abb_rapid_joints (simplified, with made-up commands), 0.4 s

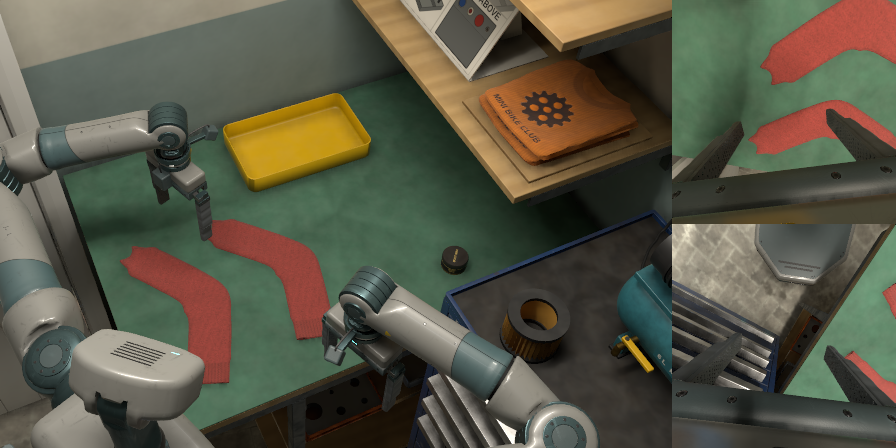R joints 100 24 -79 123 -74 97 -79, 439 -52 173, 0 0 -100, 0 100 0, 128. L joints 106 78 -94 115 98 -99 37, 475 476 132, 0 0 -100, 0 -100 0, 128. Torso joints 572. Base. Camera -104 -462 1449, 47 41 -78, 69 -72 3
T_ROB_R: MoveAbsJ [100.0,24.3,-79.5,123.2,-74.2,97.1,-79.3], v10, fine, tool0;
T_ROB_R: g_MoveTo 128.0;
T_ROB_L: MoveAbsJ [105.9,77.7,-94.4,114.8,97.8,-98.6,37.5], v10, fine, tool0;
T_ROB_L: g_MoveTo 128.0;
Set_torso [572.0];
Set_base [0.0,0.0,0.0];

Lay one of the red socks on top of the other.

T_ROB_R: MoveAbsJ [100.0,24.5,-79.4,123.3,-74.3,97.0,-79.3], v200, fine, tool0;
T_ROB_L: MoveAbsJ [105.9,77.6,-94.4,114.8,97.8,-98.6,37.6], v300, fine, tool0;
Set_base [-0.9,-4.0,9.3];
